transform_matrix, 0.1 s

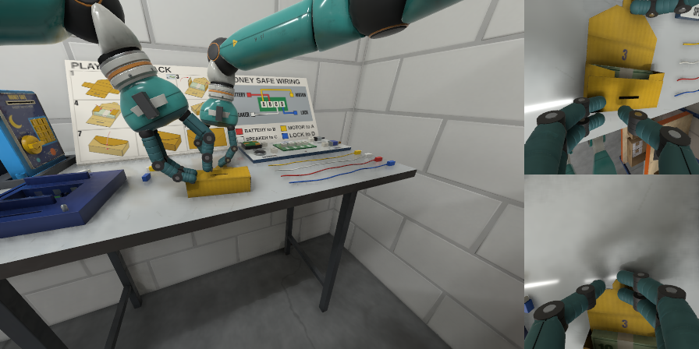R 634 -78 20, -3 19 -98, -18 -97 -18, 13, tips 0 -16 146, 12 14 147, -12 14 146. L 497 -31 53, -4 -39 -92, -8 -91 40, 14, tips 0 16 145, 12 -15 147, -12 -15 147. Base. Camera 184 -33 172, 85 -33 -41, -36 -93 0
right matrix: 0.984 -0.177 -0.031 0.634 -0.168 -0.967 0.190 -0.078 -0.064 -0.182 -0.981 0.020; gripper: 0.013; thumb: 0.000 -0.016 0.146; index: 0.012 0.014 0.147; middle: -0.012 0.014 0.146
left matrix: 0.996 -0.080 -0.037 0.497 -0.088 -0.915 -0.394 -0.031 -0.002 0.396 -0.918 0.053; gripper: 0.014; thumb: 0.000 0.016 0.145; index: 0.012 -0.015 0.147; middle: -0.012 -0.015 0.147
base: 0.000 0.000 0.000

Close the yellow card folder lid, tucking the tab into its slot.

right matrix: 0.984 -0.178 -0.030 0.632 -0.169 -0.967 0.189 -0.077 -0.063 -0.181 -0.982 0.017; index: 0.012 0.016 0.147; middle: -0.012 0.015 0.147
left matrix: 0.996 -0.075 -0.047 0.497 -0.087 -0.916 -0.390 -0.030 -0.013 0.393 -0.919 0.043; gripper: 0.027; thumb: 0.000 0.016 0.146; index: 0.012 -0.039 0.152
